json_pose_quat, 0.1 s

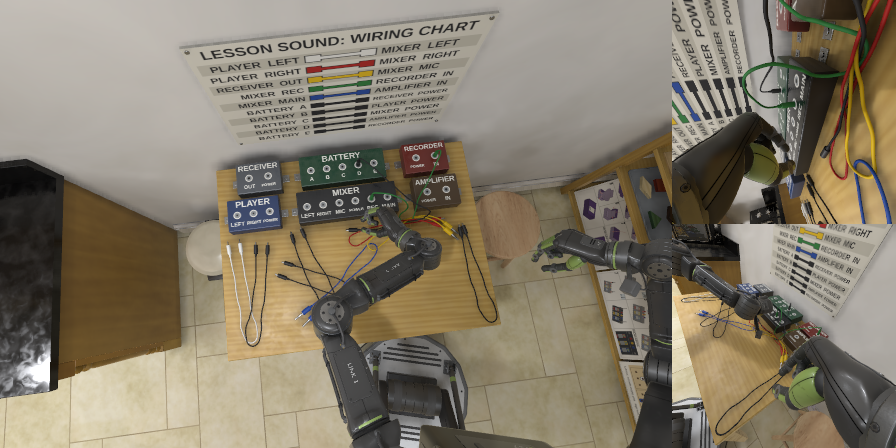R 496 -117 1077, -32 28 -90, 65 76 1, 6, tips 15 32 124, 15 62 126, 6 43 74, -10 40 66, -22 39 60. L 573 307 910, -11 78 -62, -99 -16 -3, 5, tips 15 -32 124, 16 -61 126, 6 -44 74, -10 -40 66, -21 -39 59. Base. Camera 337 359 1965, 21 3 -98, 13 -99 0
{"right": {"position": [0.496, -0.117, 1.077], "rotation": [0.206, -0.336, -0.916, -0.080], "gripper": 0.006, "thumb": [0.015, 0.032, 0.124], "index": [0.015, 0.062, 0.126], "middle": [0.006, 0.043, 0.074], "ring": [-0.010, 0.040, 0.066], "little": [-0.022, 0.039, 0.060]}, "left": {"position": [0.573, 0.307, 0.910], "rotation": [0.294, -0.689, 0.578, 0.323], "gripper": 0.005, "thumb": [0.015, -0.032, 0.124], "index": [0.016, -0.061, 0.126], "middle": [0.006, -0.044, 0.074], "ring": [-0.010, -0.040, 0.066], "little": [-0.021, -0.039, 0.059]}, "base": [0.000, 0.000, 0.000]}

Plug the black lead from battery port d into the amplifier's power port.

{"right": {"position": [0.496, -0.116, 1.077], "index": [0.016, 0.061, 0.125], "little": [-0.021, 0.039, 0.060]}, "left": {"position": [0.574, 0.305, 0.900], "rotation": [0.293, -0.692, 0.573, 0.327], "index": [0.015, -0.062, 0.126], "middle": [0.006, -0.043, 0.075], "little": [-0.021, -0.039, 0.060]}}
